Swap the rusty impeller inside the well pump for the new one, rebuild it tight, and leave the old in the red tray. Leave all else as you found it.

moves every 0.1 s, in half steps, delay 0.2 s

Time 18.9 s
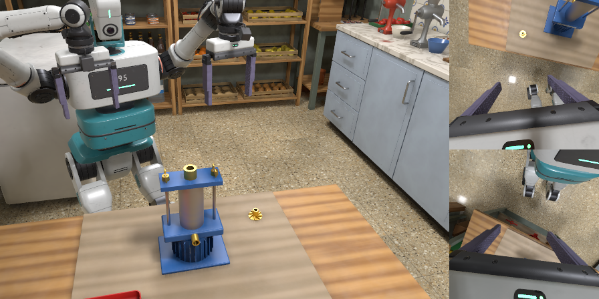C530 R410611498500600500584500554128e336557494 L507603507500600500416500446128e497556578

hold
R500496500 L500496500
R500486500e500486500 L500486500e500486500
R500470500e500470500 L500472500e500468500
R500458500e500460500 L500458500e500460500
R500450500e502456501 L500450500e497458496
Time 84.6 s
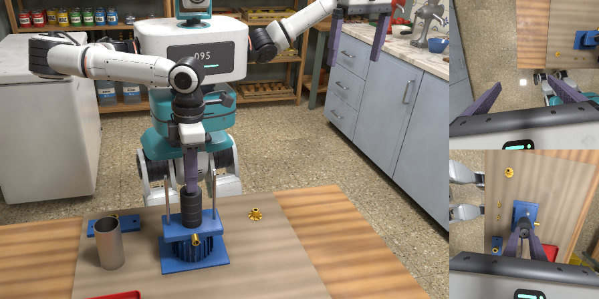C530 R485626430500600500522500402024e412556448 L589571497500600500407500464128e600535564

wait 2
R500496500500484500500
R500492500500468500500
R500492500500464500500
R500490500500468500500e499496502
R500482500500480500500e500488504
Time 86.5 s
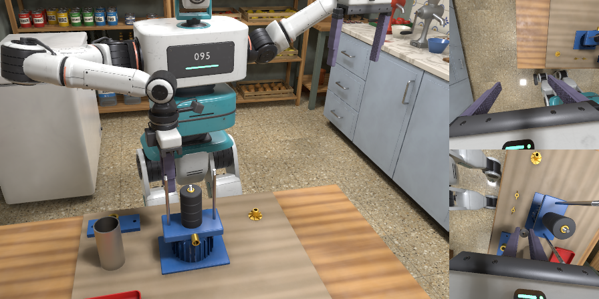C530 R468641447500600500534500406024e394561452 L589571497500600500407500464128e600535564

R466584537500514500500e479538503
R474586529501512498500e488538501
R482586518e496540498
R491570509500502500500
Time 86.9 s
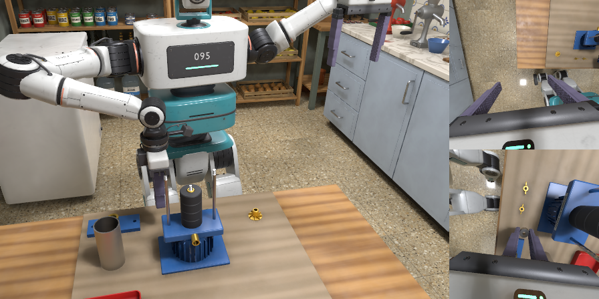C530 R460660456500600499525499403024e389570452 L589571497500600500407500464128e600535564

R496548503
R500524500
R500508500
hold
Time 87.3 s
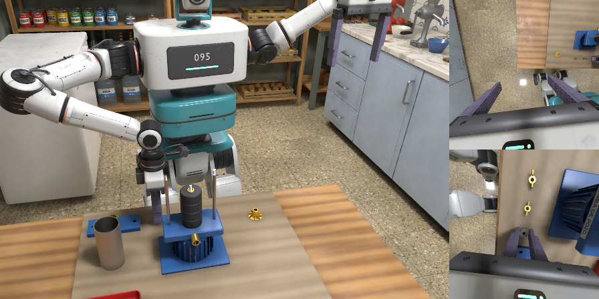C530 R458676458500600500522500402024e390577451 L589571497500600500407500464128e599536564

hold
R500502500500500500511
hold
hold
hold
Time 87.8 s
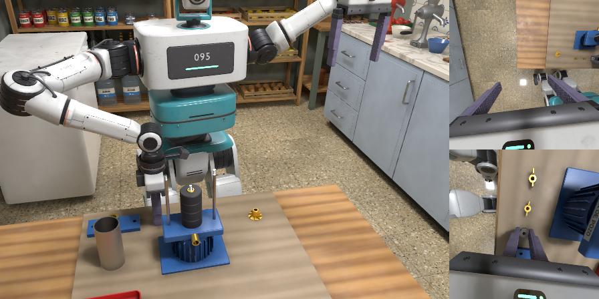C530 R458677459500600500522500402028e390578451 L589571497500600500407500464128e600536564

R501488498
R500466500
R504440497500500500533
R509416491
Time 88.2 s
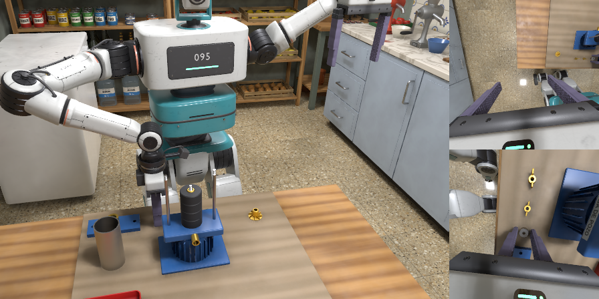C530 R458675458500600500522500402035e390577451 L589571497500600500407500464128e600536564

R515404483e502450505
R524402474
R529400470
R531402471
